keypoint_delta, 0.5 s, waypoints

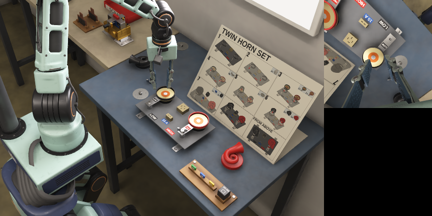R 3 947 1042, 0 100 -1, -99 0 -13, 38. Base. Camera 1056, 0 72 69, 100 -1 0

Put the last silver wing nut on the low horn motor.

R474501569480500544519500460 B500500500
